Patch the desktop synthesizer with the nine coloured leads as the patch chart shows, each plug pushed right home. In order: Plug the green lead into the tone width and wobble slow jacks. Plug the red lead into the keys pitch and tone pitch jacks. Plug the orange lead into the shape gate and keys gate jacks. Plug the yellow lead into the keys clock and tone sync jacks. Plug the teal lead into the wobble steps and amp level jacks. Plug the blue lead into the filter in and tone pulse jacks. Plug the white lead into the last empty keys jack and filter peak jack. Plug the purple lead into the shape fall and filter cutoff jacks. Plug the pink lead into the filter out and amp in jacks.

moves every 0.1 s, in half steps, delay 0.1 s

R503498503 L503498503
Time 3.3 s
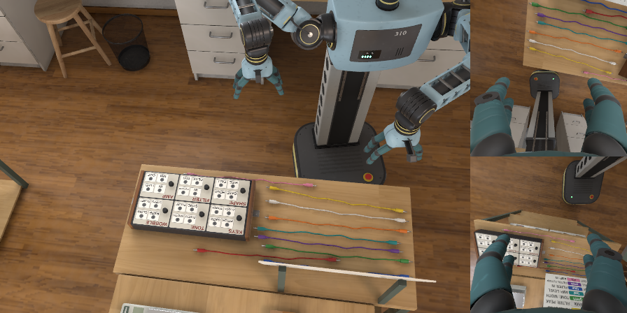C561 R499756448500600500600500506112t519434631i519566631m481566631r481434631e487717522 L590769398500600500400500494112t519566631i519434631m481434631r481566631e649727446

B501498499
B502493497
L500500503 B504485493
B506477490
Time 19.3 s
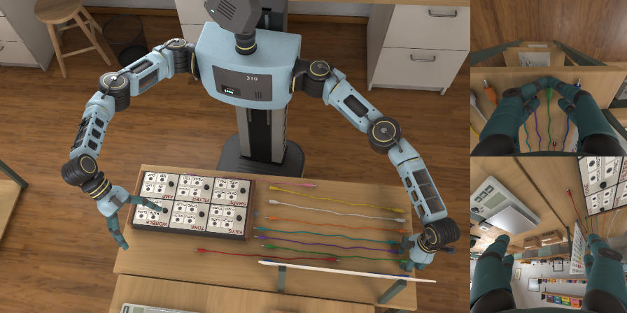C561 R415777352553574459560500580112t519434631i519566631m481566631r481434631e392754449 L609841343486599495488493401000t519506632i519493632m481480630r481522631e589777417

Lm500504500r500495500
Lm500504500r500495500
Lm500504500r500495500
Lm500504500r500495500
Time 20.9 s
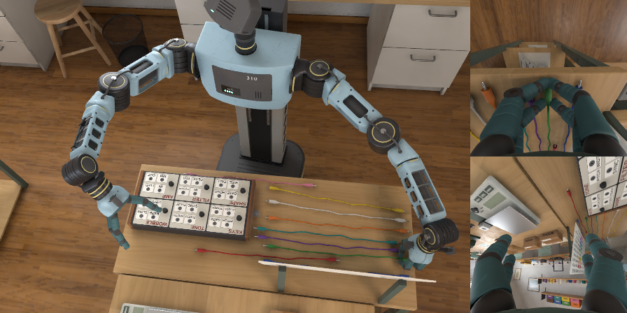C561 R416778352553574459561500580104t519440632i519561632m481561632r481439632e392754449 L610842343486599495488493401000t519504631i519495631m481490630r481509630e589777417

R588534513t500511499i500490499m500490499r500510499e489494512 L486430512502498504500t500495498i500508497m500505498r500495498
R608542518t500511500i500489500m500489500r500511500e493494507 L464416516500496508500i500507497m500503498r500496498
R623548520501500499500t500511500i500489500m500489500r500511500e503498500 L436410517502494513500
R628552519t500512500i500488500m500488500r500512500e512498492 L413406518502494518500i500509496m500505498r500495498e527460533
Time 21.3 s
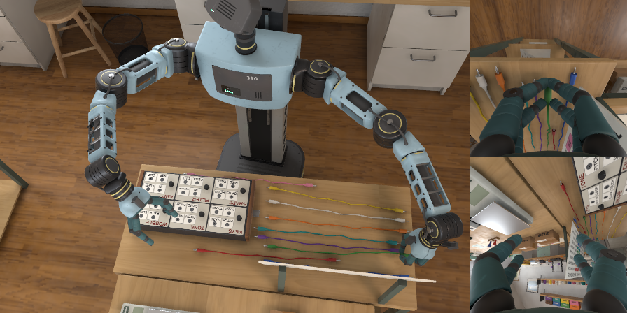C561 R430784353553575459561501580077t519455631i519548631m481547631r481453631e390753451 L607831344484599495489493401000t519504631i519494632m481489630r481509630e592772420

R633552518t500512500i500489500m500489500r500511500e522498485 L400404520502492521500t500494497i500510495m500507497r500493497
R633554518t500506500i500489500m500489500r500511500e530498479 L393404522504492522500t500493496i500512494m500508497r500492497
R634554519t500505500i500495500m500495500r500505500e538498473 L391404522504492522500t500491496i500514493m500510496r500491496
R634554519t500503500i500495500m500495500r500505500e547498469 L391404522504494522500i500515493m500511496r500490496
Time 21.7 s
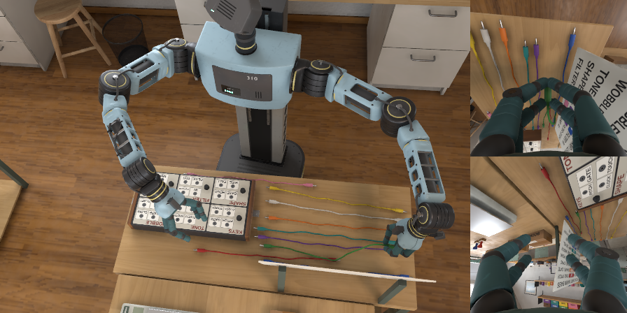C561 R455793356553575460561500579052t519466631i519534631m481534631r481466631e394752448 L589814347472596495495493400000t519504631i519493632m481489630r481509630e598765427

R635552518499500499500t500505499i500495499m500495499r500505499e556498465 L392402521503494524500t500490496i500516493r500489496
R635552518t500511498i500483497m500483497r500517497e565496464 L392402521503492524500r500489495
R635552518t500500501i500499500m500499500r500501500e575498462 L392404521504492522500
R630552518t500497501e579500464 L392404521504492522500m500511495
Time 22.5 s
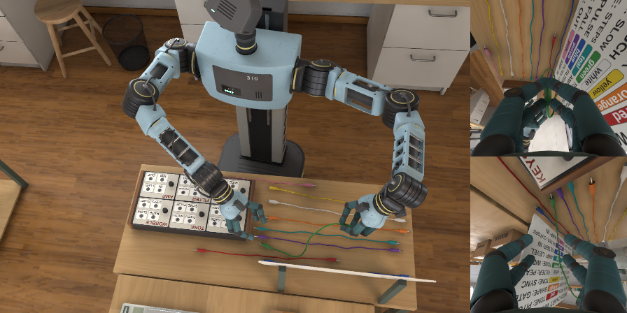C561 R495810360553574460561500579046t519469631i519531631m481531631r481469631e416751438 L554783353451587494505496400000t519503631i519494632m481490630r481508630e597758428

R531510507 L389404521504492522500
L389404521504492522500
R502500504 L392402521501492523500
L400400520502494521500
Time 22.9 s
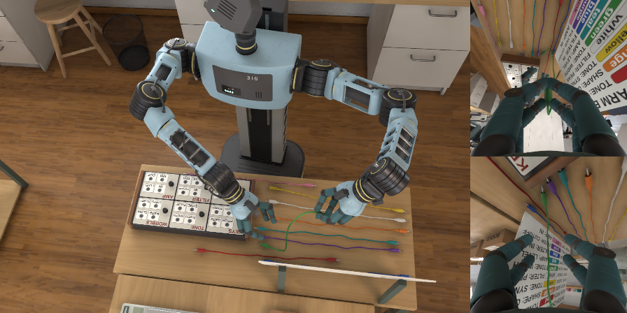C561 R499811361553574459561500579046t519469631i519531631m481531631r481469631e419752437 L536767355441580493510498401000t519503631i519494632m481490630r481508630e593754425

L413396518501494520500e463454488
L433388515502496515500e454450485
L455380511501496511500e446446486
L473382508e438446485
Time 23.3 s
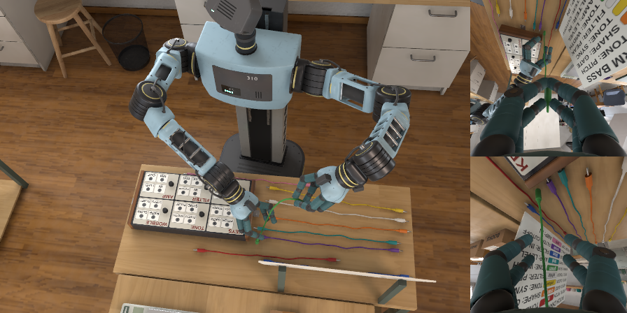C561 R499811361553574459561500579046t519469631i519531631m481531631r481469631e419752437 L525751357435575492513500401000t519503631i519494632m481490630r481508630e588748424

L486390506
L493408505
L496428504
L497452503
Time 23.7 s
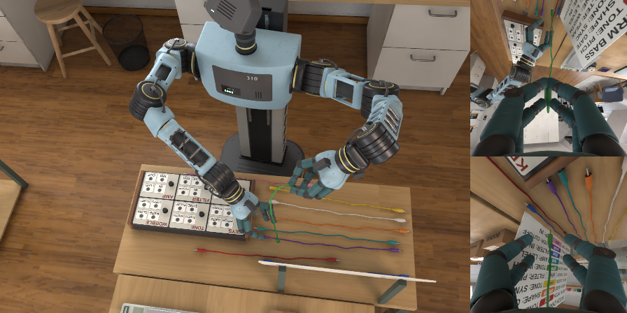C561 R499811361553574459561500579046t519469631i519531631m481531631r481469631e419752437 L522734358433574492513501401000t519503631i519494632m481490630r481508630e578740422

L497472503
hold
L499496504
hold
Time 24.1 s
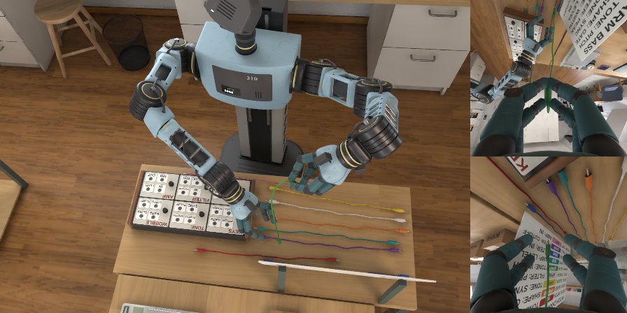C561 R499811361553574459561500579046t519469631i519531631m481531631r481469631e419752437 L522729358433574491513501401000t519503631i519494632m481490630r481508630e573736421

hold
hold
hold
R497498503
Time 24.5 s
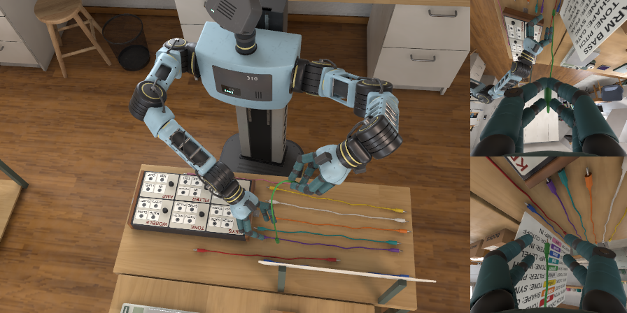C561 R499811361553574459561500579046t519469631i519531631m481531631r481469631e419752437 L522730358433574491514500401000t519503631i519494632m481490630r481508630e573736421

R494498503 L500500503
hold
R494498503
hold
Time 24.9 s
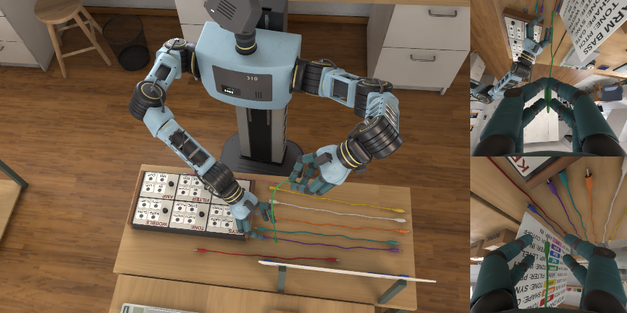C561 R499811361553574459561500579046t519469631i519531631m481531631r481469631e418752438 L522730358433574491514500401000t519503631i519494632m481490630r481508630e573736421

hold
hold
hold
hold
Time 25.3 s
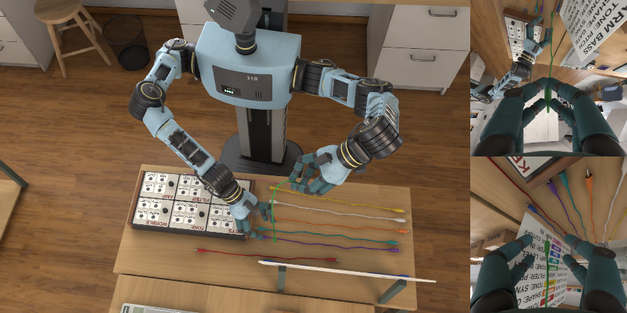C561 R499811361553574459561500579046t519469631i519531631m481531631r481469631e418752438 L522730358433574491514501401000t519502631i519494632m481490630r481508630e573736421

hold
hold
hold
hold
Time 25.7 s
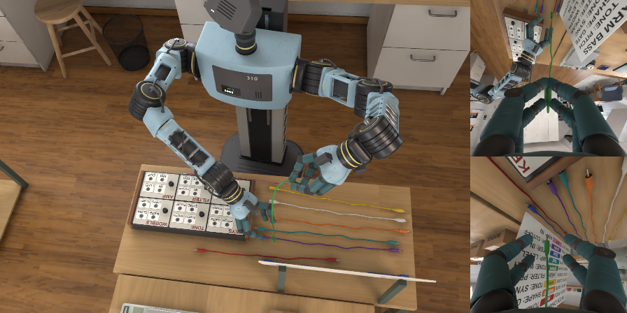C561 R499811361553574459561500579046t519469631i519531631m481531631r481469631e418752438 L522730358433574491514500401000t519503631i519494632m481490630r481508630e573736421

hold
hold
hold
hold
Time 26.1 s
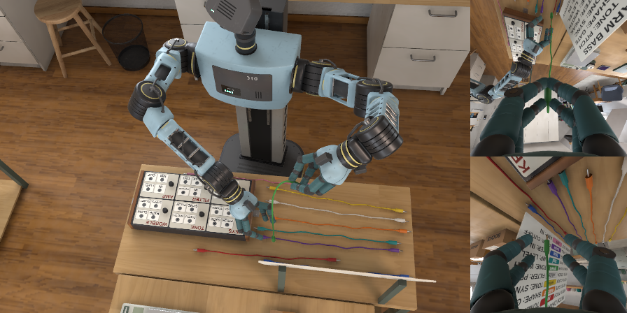C561 R499811361553574459561500579046t519469631i519531631m481531631r481469631e418752438 L522730358433574491514500401000t519503631i519494632m481490630r481508630e573736421

R520492483t500505500i500495500m500495500r500505500
R539486466t500504499i500495499m500495499r500505499
R554484452t500514496i500479494m500479494r500521494
R552486455t500505500i500495500m500495500r500505500e578536482
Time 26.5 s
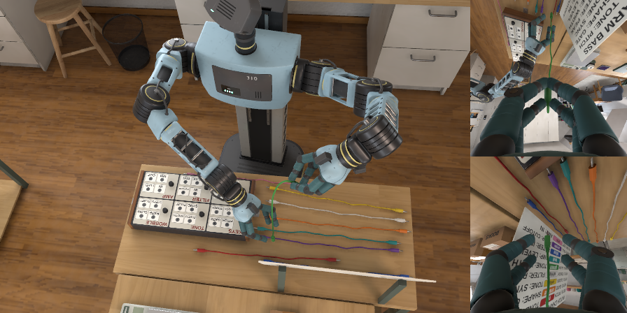C561 R502810357553574460561500580038t519473631i519527631m481527631r481473631e421754436 L522730358433574491514500401000t519503631i519494632m481490630r481508630e573736421

R535490470t500503501i500497501m500497501r500503501
R518492486t500500501i500499501m500499501r500501501
Rt500514495i500479492m500479492r500521492
Rt500501500i500500501m500500501r500500501
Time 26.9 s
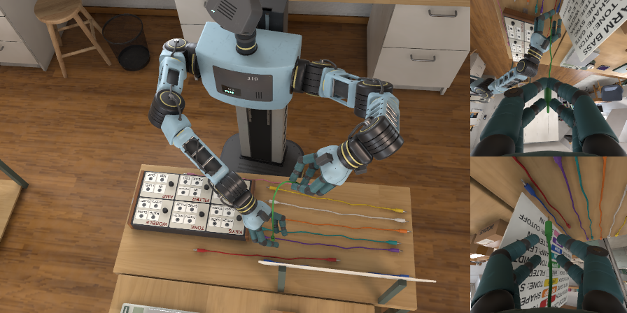C561 R508808352553574460561500580017t519482630i519515629m481515629r481485629e431758434 L523730358433574491514500401000t519503631i519494632m481490630r481508630e573736421

Rt500508498i500490497m500490497r500511497
Rt500494503i500511504m500511504r500489504
Ri500508502r500492502
hold
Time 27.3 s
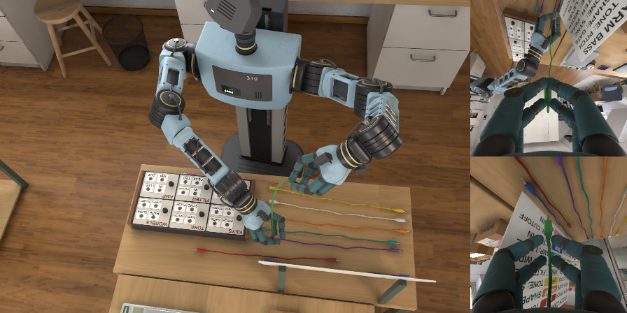C561 R508808352553574459561500579014t519484630i519514629m481514629r481487629e431758434 L522730357433574491514500401000t519503631i519494632m481490630r481508630e573736421

Rm500504501
hold
hold
Rt500502500m500499500r500500501
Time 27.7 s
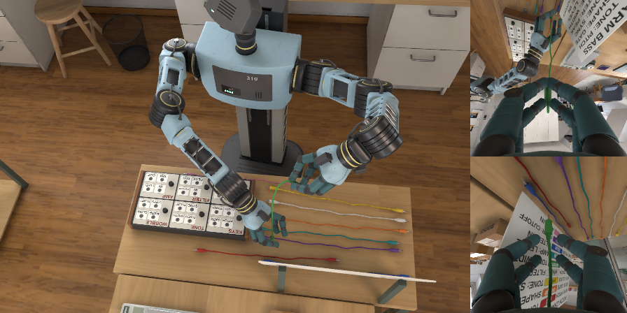C561 R508808352553574459561500579023t519480631i519520631m481520631r481480631e431758434 L522730358433574491514500401000t519503631i519494632m481490630r481508630e573736421

R496500504t500505500i500496500m500495500r500504500
R493502507t500505500
Rt500505500m500495500r500505500
Rt500505500i500496500m500495500r500505500
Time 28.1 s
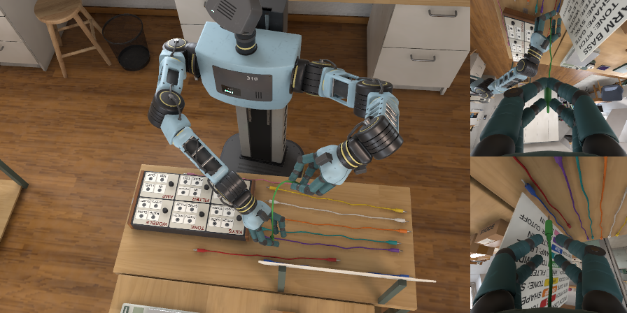C561 R508809352553574459561500579016t519485631i519517631m481516631r481483631e431758434 L523730358433574491514501401000t519503631i519494632m481490630r481508630e573736421

Rt500505500i500496500m500495500r500505500
Rt500505500m500495500r500505500
Rt500506500i500496500m500495500r500505500
Rt500506500i500496500m500495500r500505500
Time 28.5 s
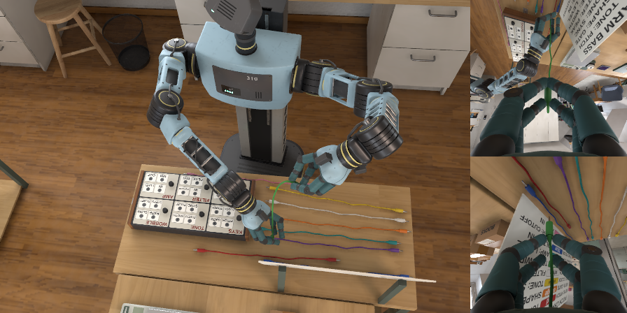C561 R508809352553574459561500579005t519491631i519513631m481510631r481489631e430758434 L522730358433574491514500401000t519503631i519494632m481490630r481508630e573736421

Rt500501499i500501500m500495500r500505500
Rm500496500r500505500
Rt500504498i500495498m500497498r500503498
Rt500508498i500489497m500492496r500507496
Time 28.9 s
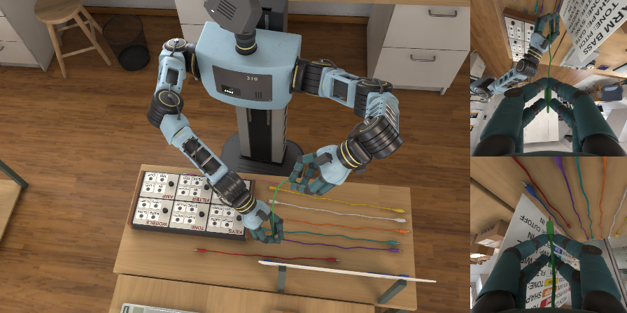C561 R508809352553574459561500579005t519492631i519514631m481507632r481493632e430758434 L522730358433574491514500401000t519503631i519494632m481490630r481508630e573736421

Rt500511496i500485494m500488493r500512493
hold
Rr500511495
hold
R486498506 L495500506
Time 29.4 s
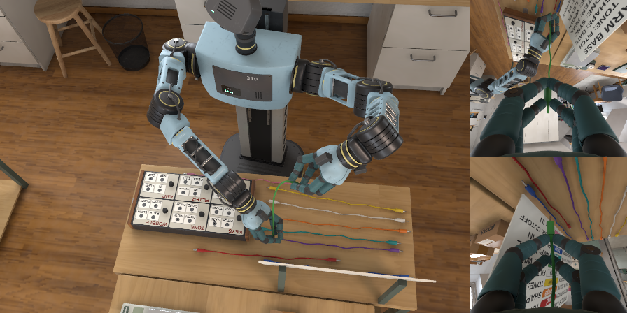C561 R508809352553574459561500579002t519495631i519513631m481505630r481494630e430758434 L522730358433574491514500401000t519503631i519494632m481490630r481508630e573736421

R465496512 L492500509
R436490520 L488506513
R411482527e417472519 L484512518500502500500
R392472532e404468529 L478524521
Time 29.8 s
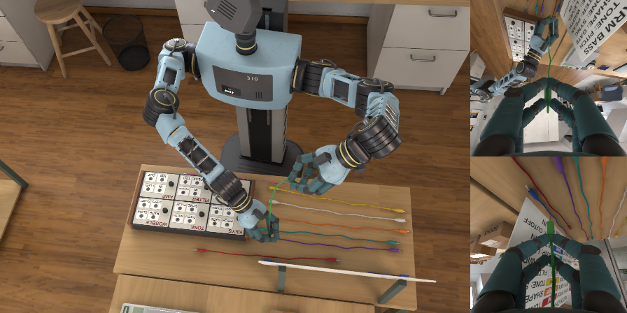C561 R503808353553574459561500579002t519495631i519513631m481505630r481494630e426756435 L522730358433574491514500401000t519503631i519494632m481490630r481508630e574737421

R381458535e398468537 L476534521500504500500
R380446537e400472544 L473548521500506500500
R383434537e406474550 L470558521500506500500r500489495
R387424535e416478554 L467568521500508500500
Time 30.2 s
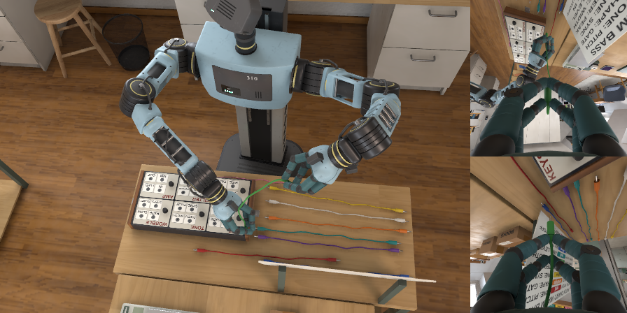C561 R485803358553574459561500579002t519495631i519513631m481505630r481494630e409750441 L518735361433574492512500401000t519503631i519494632m481490630r481508630e579740422

R393416535e426480554 L463574520500508500500
R397408533e436482553 L457582520500510500500
R402402533e446482551 L451586521500510500500
R405398533e455482546 L444590522500510500500
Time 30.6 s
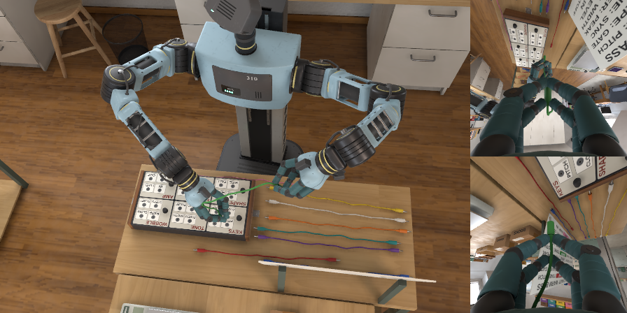C561 R468790363553574459561500579002t519495631i519513631m481505630r481494630e396746450 L512747364433574495508500400000t519503631i519493633m481490630r481508630e584745423

R411394533e465480544 L440594524500510500500
R415390531503500500500e475480539 L432598524500510500500
R418388531e483478533 L426600525500510500500
R424386531e491478527 L419602526500510500500
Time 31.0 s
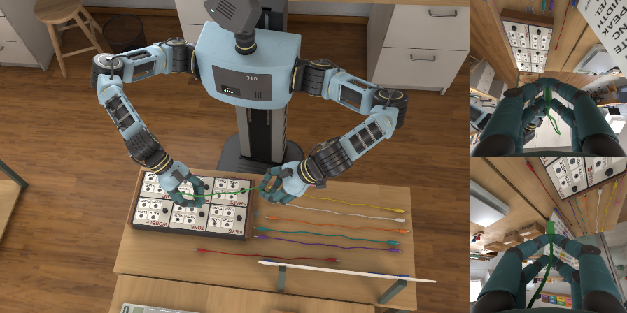C561 R451771369553574459561500579002t519495631i519513631m481505630r481494630e388742460 L501765367433574499501500400000t519503631i519493633m481490630r481508630e586751421

R426388530e497478521 L413600527500512500500
R432392530501500501500e505478515 L406596528500512500500
R438396530e510474512 L399592527500510500500
R443402527 L395586529499508501500
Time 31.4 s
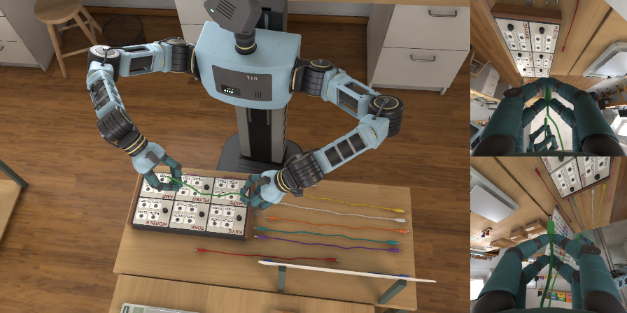C561 R441755372553574460561499579002t519495631i519513631m481505630r481494630e387739463 L489779371433575503496500400000t519503631i519493633m481490630r481508630e583753417

R449408526 L390580529499508501500
R452416526 L385572531499508501500
R455426526501498501500 L381566530
R456436525 L377556531500504500500
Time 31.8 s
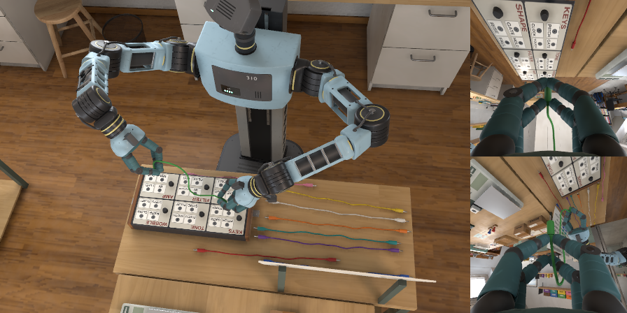C561 R432740376553575460561499579002t519495631i519513631m481505630r481494630e389735465 L471793375434575506490500400000t519503631i519493633m481490630r481508630e573755411

R459446525 L374548531499504501500e394500471
R463458523 L376536533499504501500e391500477
R467470521 L383526531
R474480520 L398516526
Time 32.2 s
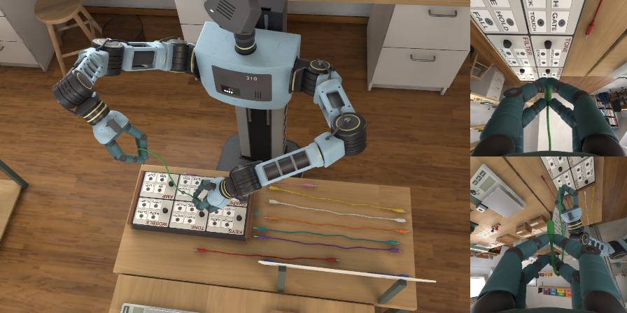C561 R424731380553575461561499580002t519495631i519513631m481505630r481494630e391733465 L451802380434575509487500401000t519503631i519493633m481490630r481508630e557755406

R480488517 L418508522
R488494510 L443502515m500511495
L469500510
hold
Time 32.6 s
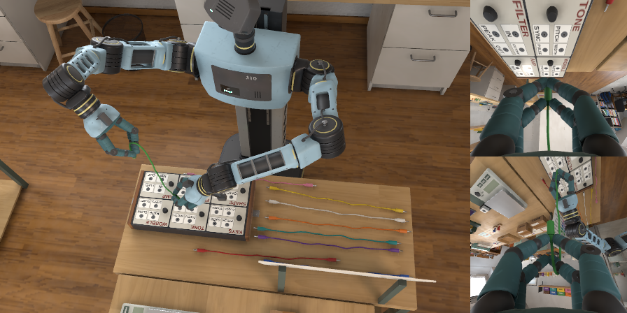C561 R420728382553575461561499580002t519495631i519513631m481505630r481494630e391733466 L436804383434575509487500401000t519503631i519493633m481490630r481508630e544755405

R503498503
L501498501500500500500
hold
hold
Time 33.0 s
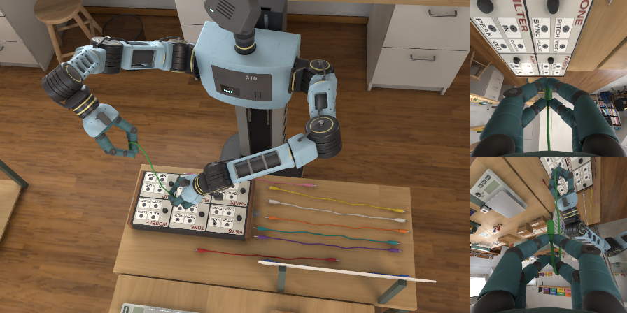C561 R420728382553575461561499580002t519495631i519513631m481505630r481494630e391733466 L434804384434574508487500401000t519503631i519493633m481490630r481508630e543755405

hold
hold
R506498503 L504498501
R509500502 L507498501
hold
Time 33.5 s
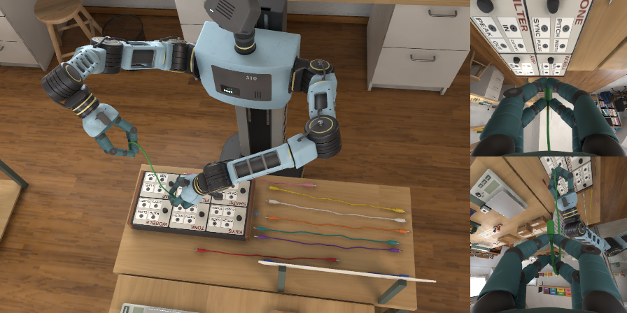C561 R420728382553575461561499580002t519495631i519513631m481505630r481494630e391733466 L434804384434574509487500401000t519503631i519493633m481490630r481508630e543755405

L506500500
hold
hold
hold
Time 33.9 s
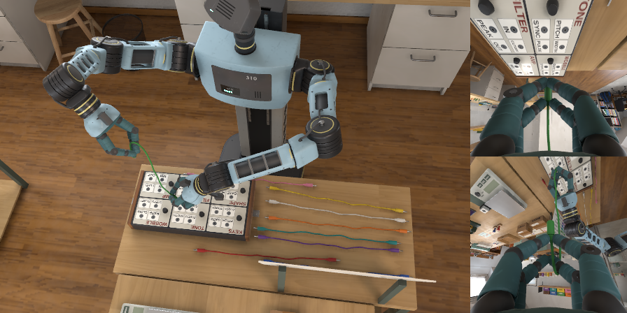C561 R420729382553575461561499580002t519495631i519513631m481505630r481494630e390733466 L435804383434574509487500401000t519503631i519493633m481490630r481508630e543755405

R503498503
Lt500495497i500512494m500508497r500493497
Lt500508499i500498497m500497499r500504499
Lt500519500i500484499m500487501r500515501
Lt500521500i500481499m500484501r500517501
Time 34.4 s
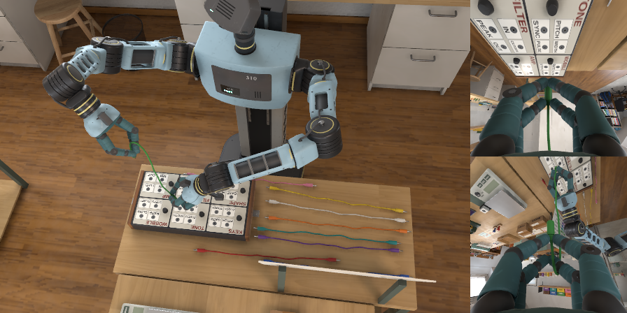C561 R420728382553575461561499580002t519495631i519513631m481505630r481494630e391733466 L435804383434574509487500401000t519508631i519492631m481489630r481510630e543755405

Lr500515501
Lr500507501
Lt500502500m500497500r500503500
Lm500499500
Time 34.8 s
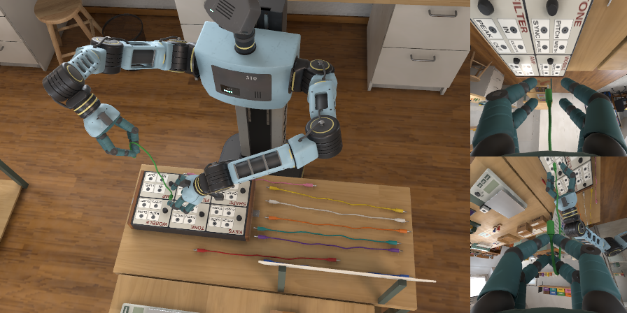C561 R420728382553575461561499580002t519495631i519513631m481505630r481494630e391733466 L435804383434574509487500401036t519526631i519474631m481474631r481526631e543755405

L497488503
L493478505
L490468505
L490466505
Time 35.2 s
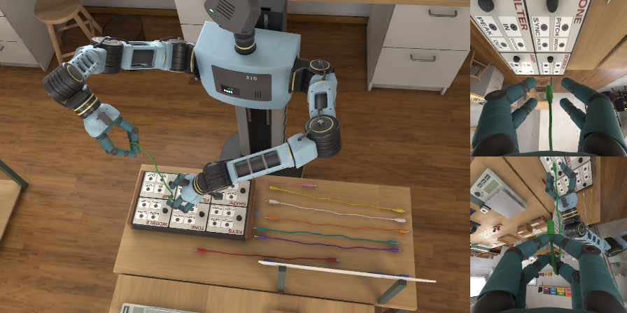C561 R420728382553575461561499580002t519495631i519513631m481505630r481494630e391733466 L434802384434575509487500401036t519526631i519474631m481474631r481526631e543755405

L492474503
hold
L500494503
hold
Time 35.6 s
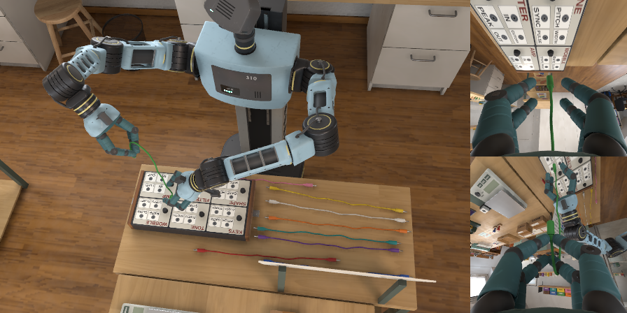C561 R420728382553575461561499580002t519495631i519513631m481505630r481494630e391733466 L432798384434575509487500401036t519526631i519474631m481474631r481526631e541753406

hold
hold
L501498501501500511500t500495500i500505500m500505500r500495500
L499496499502500521500
L497494500503500532500t500495500r500495500
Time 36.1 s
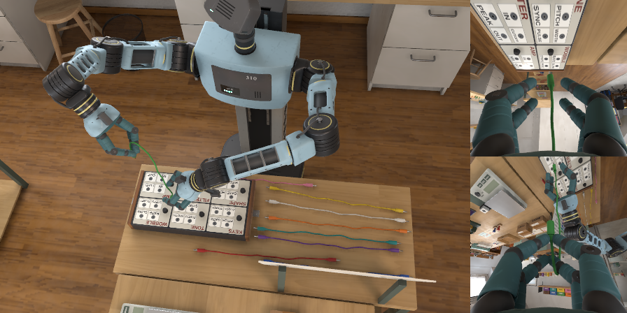C561 R420728382553575461561499580002t519495631i519513631m481505630r481494630e391733466 L432798384432573509487500401032t519524631i519476631m481476631r481524631e541754405

L496492499505500537500t500498499i500503499m500503499r500496499
L497492500505500537500t500494499i500508498m500508498r500491498
L497494500504500531500t500498500i500503500m500502500r500497500
L500496500502500521500t500496499i500506498m500506498r500494498
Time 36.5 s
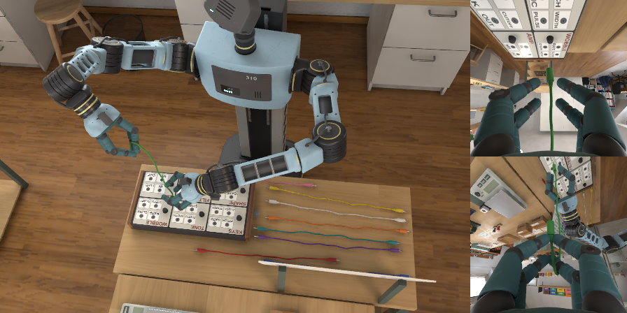C561 R420728382553575461561499580002t519495631i519513631m481505630r481494630e391733466 L431797383419558510487499401020t519518630i519482630m481482630r481518630e547760403

Lt500502501i500497501m500497501r500503501
Li500497501
hold
hold
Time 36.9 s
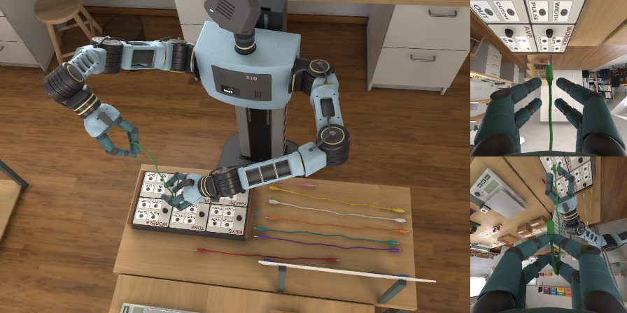C561 R420728382553575461561499580002t519495631i519513631m481505630r481494630e391733466 L431797383416552511487499401023t519519631i519481631m481480631r481519631e550764403

L501498501501500499500t500495500i500504501m500504501r500496501
L501498501500500497500i500504500r500495500
Lt500494500i500505500m500505500r500495500
Lt500494500i500505500m500506500r500494500
L501500501t500494500i500505500m500506500r500495500
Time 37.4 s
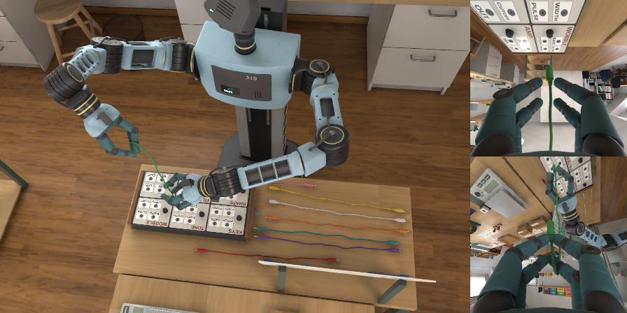C561 R420728382553575461561499580002t519495631i519513631m481505630r481494630e391733466 L430797383416553511487500401014t519515631i519484631m481484631r481515631e549764403

Lt500494500i500505500m500505500r500495500
Lt500494500i500505500m500506500r500494500
Lt500499500i500501500m500506500r500495500
Lm500506500r500495500
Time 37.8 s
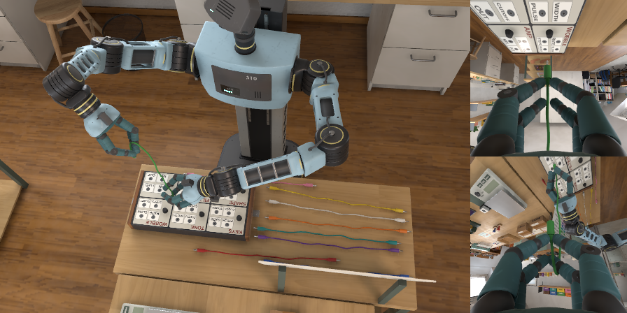C561 R420728382553575461561499580002t519495631i519513631m481505630r481494630e391733466 L430797383416554511487500401004t519508632i519488632m481491631r481508631e549764403

Lt500495498i500506498m500503498r500497498
Lt500491497i500511496m500507496r500492496
Lt500489495i500515493m500511493r500488493
Li500516493m500512494r500488494
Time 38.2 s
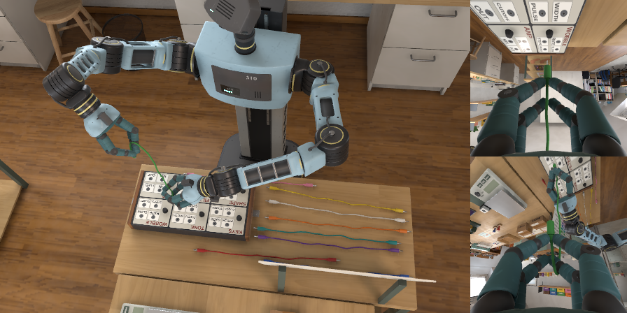C561 R420728382553575461561499580002t519495631i519513631m481505630r481494630e391733466 L430797383416554511487500401002t519507632i519488632m481493631r481506631e549764403

Lt500490495
R499512501500504500500 L501500501501496499500
R492534500500508500500e475512518 L500502497503490494500
R479564500500514500500e455524532 L498506496501482490500
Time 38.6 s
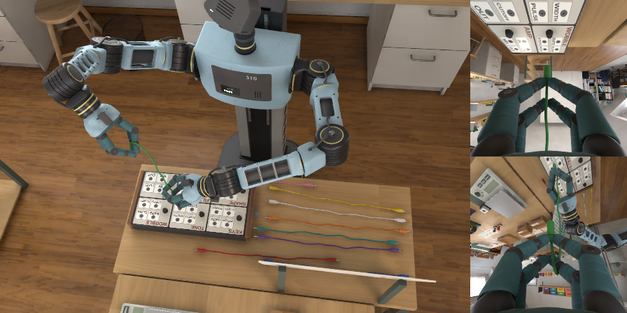C561 R420729382553575460561499579002t519495631i519513631m481505630r481494630e389733467 L430797383416554510488500401001t519506631i519489631m481494630r481505630e549763403

R469592499500518500500e443536542 L495510493502476486500
R462616498500522500500e436548547 L495514490502470483500
R460630496500524500500e439554547 L494518489505466480500
R459636495501526499500e444556544 L494518486503462479500
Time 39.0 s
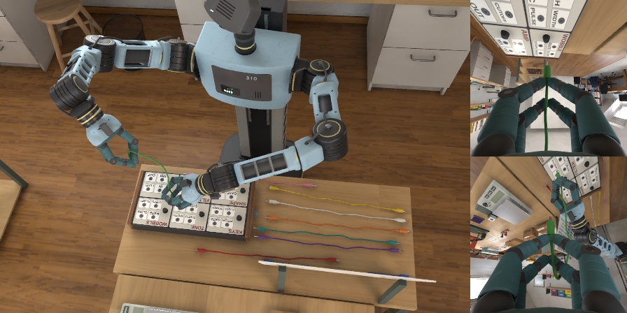C561 R416742381549575456568499573002t519495631i519513631m481505630r481494630e382738472 L430799382419559502499502400001t519506631i519489631m481494630r481505630e547757404

R457638496501526499500e451554542 L494518483503460479500
R457638496500526500500e458552537 L494516483502460477500
R457640496500526500500e465550533 L495516485502460477500
R460634496500526500500e473546527 L495518485502460477500
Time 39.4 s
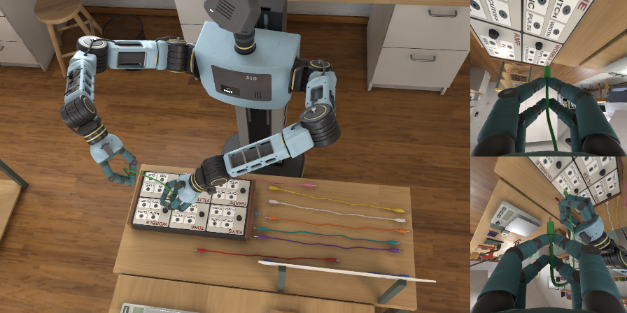C561 R407768379541575448579498561002t519495631i519513631m481505630r481494630e371749481 L428803378430570485524503403001t519506631i519489631m481494630r481505630e536743411

R463626496500524500500 L495522485503462479500
R469608496501522501500 L497532486502468483500
R476586497501518501500 L498548490501478487500
R484558499 L500558497
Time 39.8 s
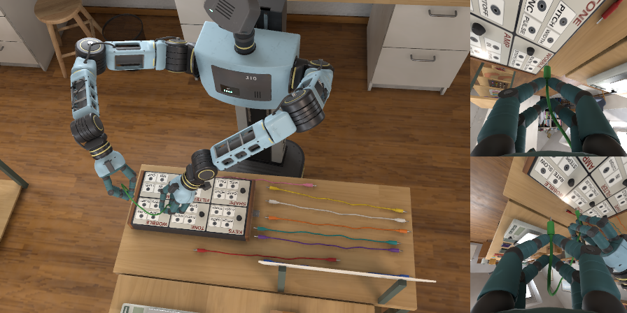C561 R401786378535575444586498551002t519495631i519513631m481505630r481494630e368754484 L427806375441577474541501409001t519506631i519489631m481494630r481505630e528738416

R492532500500506500500 L501558501
L503546503
hold
hold
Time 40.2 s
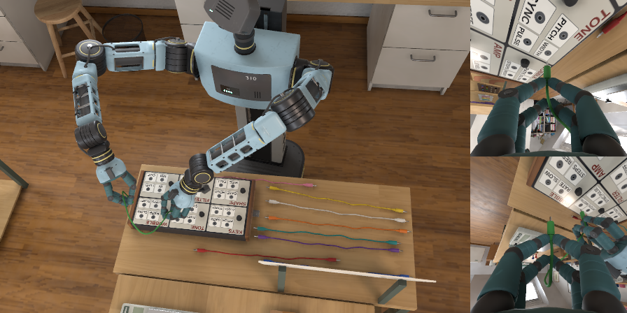C561 R399794378532575442589498546002t519495631i519513631m481505630r481494630e367757485 L427816375445578472546500411001t519506631i519489631m481494630r481505630e522740417

L503502503
hold
hold
L504500501500498497500
L504502501
